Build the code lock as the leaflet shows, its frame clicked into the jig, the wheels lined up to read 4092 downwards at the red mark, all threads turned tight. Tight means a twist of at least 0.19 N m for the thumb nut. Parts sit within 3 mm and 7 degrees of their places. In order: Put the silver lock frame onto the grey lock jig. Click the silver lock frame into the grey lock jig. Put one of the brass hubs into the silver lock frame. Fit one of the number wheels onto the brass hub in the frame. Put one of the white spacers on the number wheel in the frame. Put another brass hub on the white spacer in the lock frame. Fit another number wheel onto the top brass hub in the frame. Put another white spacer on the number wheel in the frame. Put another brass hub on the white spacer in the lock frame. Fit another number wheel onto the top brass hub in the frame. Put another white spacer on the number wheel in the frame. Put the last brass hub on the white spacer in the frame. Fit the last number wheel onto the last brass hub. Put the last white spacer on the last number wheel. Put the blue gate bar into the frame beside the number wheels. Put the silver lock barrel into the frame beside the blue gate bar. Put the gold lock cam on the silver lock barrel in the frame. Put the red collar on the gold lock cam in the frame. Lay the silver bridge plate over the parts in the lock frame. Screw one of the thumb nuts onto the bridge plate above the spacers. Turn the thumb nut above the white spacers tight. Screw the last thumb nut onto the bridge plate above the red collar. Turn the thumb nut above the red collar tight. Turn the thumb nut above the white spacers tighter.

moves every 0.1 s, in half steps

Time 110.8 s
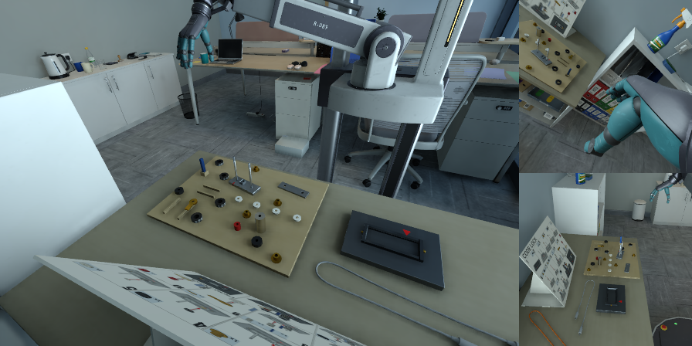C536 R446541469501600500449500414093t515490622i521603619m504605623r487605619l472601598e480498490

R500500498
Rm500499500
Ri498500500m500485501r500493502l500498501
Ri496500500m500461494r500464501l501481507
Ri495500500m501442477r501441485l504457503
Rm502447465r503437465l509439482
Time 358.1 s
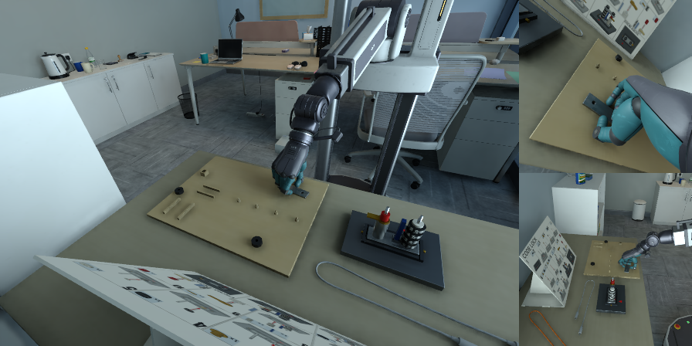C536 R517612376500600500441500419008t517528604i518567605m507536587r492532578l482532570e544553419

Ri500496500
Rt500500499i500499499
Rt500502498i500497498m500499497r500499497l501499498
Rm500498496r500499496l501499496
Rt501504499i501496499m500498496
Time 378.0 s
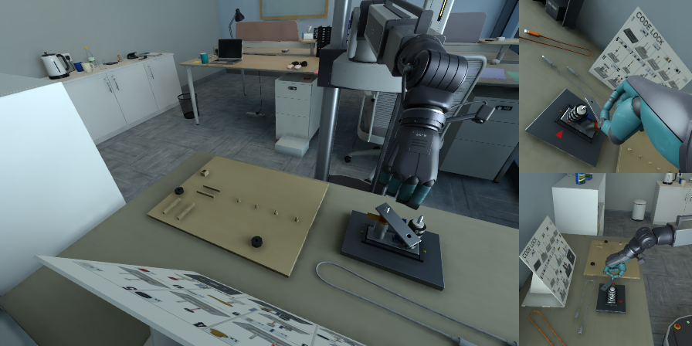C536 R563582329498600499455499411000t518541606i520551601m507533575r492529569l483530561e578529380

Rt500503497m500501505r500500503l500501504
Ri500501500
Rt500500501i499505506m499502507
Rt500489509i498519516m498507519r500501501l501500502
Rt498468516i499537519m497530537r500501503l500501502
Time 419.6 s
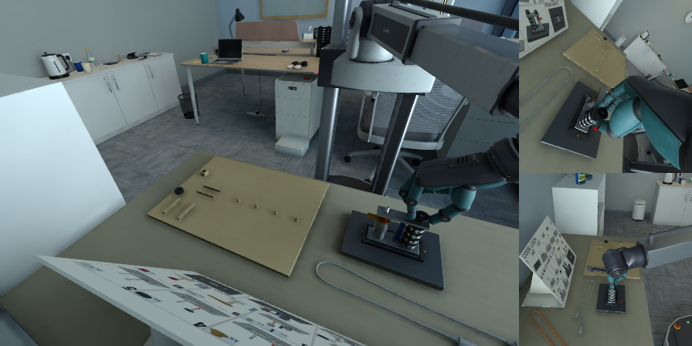C536 R571585326498600504422496563018t513531622i524564623m506563622r492529565l483531556e596533336

R494498498504536500500t501500500
R496500500502478500500t501500500i500501500m500501500
R498500502502434500500t501500500i500502500m500501500
R498500502500410500500t501499499i500502500m500502500
R498500500500398500500t501499499i500502500
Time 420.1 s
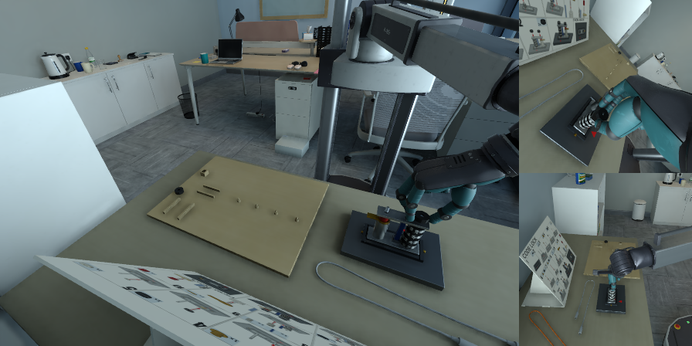C536 R570585326497600505407496535022t514528622i524566623m506565622r493528566l483530556e598533342

R500498502500394502500t500499499i500501500m500501500
R500498502500394502500
R498500502498396500500
R498502502498396498500t500499500m500501500r499501504l500500505
R498500504498394500500i500501500m500502501r499502507l500501507
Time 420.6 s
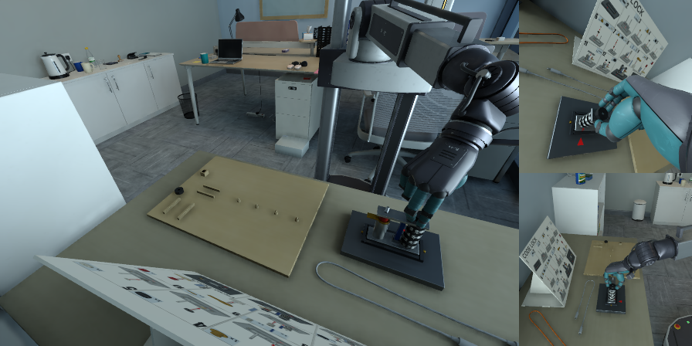C536 R570585326495600501425497433025t514527622i524567623m506566622r492528568l483530559e594533369

R498500502498396500500i500502500r499502508l500500508
R496500502498398498500r500501503l500500504
R496498500498400498500m501501500r500501503l499501507
R494498500498402498500r500501503
R494498500498400498500t501500500m500501500
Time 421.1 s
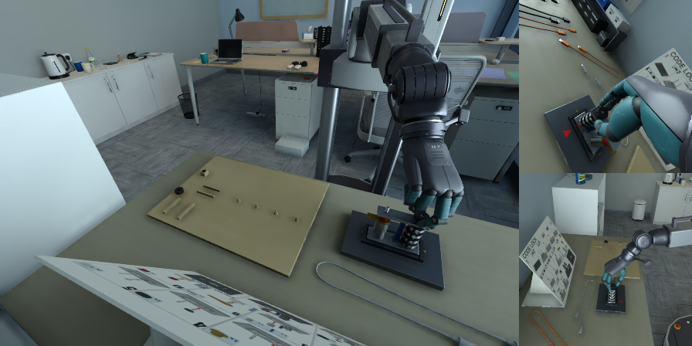C536 R570585326496600497511497401027t514526622i524569623m507568622r492530576l482531568e573533380

R496498498498396498500r499501502
R496500498500394498500r499501502l500501502
R496500498500394496500
R498500498502394496500
R498500498502394498500
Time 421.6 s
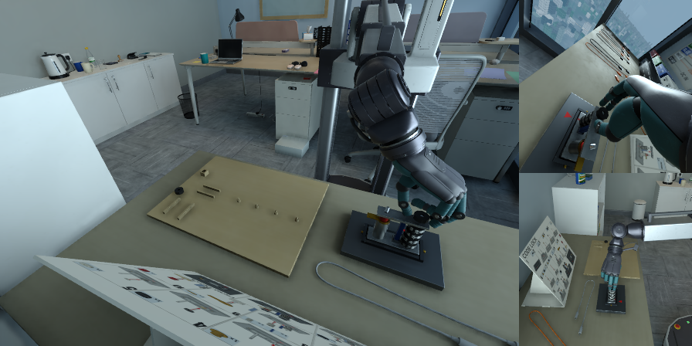C536 R570585326501600495589497454028t515526622i524569623m506569622r491531578l481532570e553533364

R496500498502400498500t500502500i500499500m500498500
R496498498502416498500t500504500i500497500m500496500
R498498498502454498500
R500498500502510498500t500504500i500497500m500496500
R500500500502558498500t500503500i500497500m500496500
